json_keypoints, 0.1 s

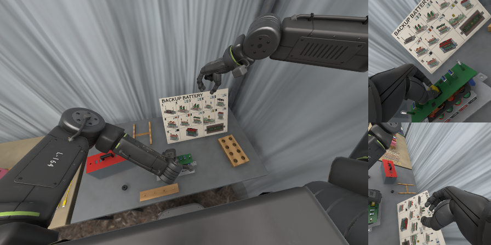R 464 -164 470, 0 1 -100, 71 71 1, 21, tips 13 23 104, 20 56 105, 5 57 105, -8 34 55, -18 33 50. L 373 -8 124, 4 0 -100, -100 2 -4, 1, tips 14 -30 104, 13 -49 105, 6 -38 53, -9 -36 47, -18 -35 43. Base. Camera 125 -16 754, 60 -11 -79, -19 -98 0
{"right": {"points": [463.6, -165.1, 590.0, 449.2, -178.7, 469.8, 478.2, -149.5, 470.1], "thumb": [12.5, 22.7, 103.8], "index": [20.2, 56.3, 104.9], "middle": [4.8, 56.6, 105.0], "ring": [-8.0, 34.2, 55.4], "little": [-17.6, 32.6, 49.8]}, "left": {"points": [368.5, -8.2, 244.0, 362.4, -8.1, 123.8, 383.1, -8.4, 124.5], "thumb": [13.9, -30.0, 104.4], "index": [13.4, -48.7, 105.2], "middle": [5.6, -37.8, 52.5], "ring": [-8.9, -36.3, 47.4], "little": [-18.4, -35.0, 43.2]}, "base": [0.0, 0.0, 0.000]}

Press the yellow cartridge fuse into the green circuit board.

{"right": {"points": [464.4, -165.3, 589.8, 450.0, -178.9, 469.7, 478.8, -150.0, 469.9], "thumb": [12.7, 22.5, 103.8], "index": [20.2, 55.6, 104.9], "middle": [4.8, 56.1, 105.0], "ring": [-8.0, 34.3, 54.7], "little": [-18.3, 33.5, 49.5]}, "left": {"points": [369.3, -8.6, 237.8, 362.9, -7.9, 117.5, 382.9, -8.2, 118.1], "thumb": [18.5, -62.8, 86.5], "index": [20.2, -17.2, 86.2], "middle": [5.5, -37.8, 52.5], "ring": [-8.5, -36.1, 47.6], "little": [-18.0, -34.5, 43.8]}}
